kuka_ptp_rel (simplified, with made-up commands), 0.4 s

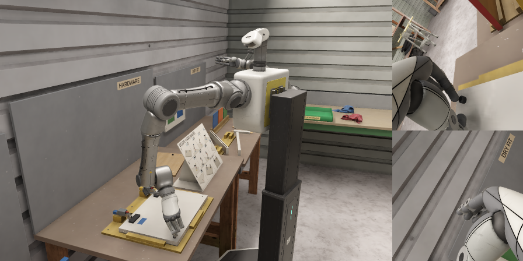R joints -2 66 35 122 -108 37 -75, 534 -384 620, 62 77 11, 78 -62 -4, 104, tips 9 -10 133, 25 112 135, 7 113 135, -11 113 131. L joints 27 98 -102 101 -105 56 -28, 61 622 43, -22 -18 -96, 73 -68 -4, 11, tips 16 -31 123, 18 -70 122, 7 -47 80, -11 -44 71. Torso joints 900. Base. Camera -648 1398 809, 59 -75 -31, -79 -61 0

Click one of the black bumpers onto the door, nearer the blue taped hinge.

R: PTP_REL {A1 0.14, A2 0.07, A3 -0.05, A4 0.07, A5 -0.17, A6 0.12, A7 0.23}
L: PTP_REL {A1 -0.37, A2 -1.00, A3 -0.01, A4 -0.85, A5 -0.06, A6 -0.35, A7 0.26}
L: GRIP(12.2)
L: SET_index({index_x -1.0, index_y -1.7, index_z 1.7})
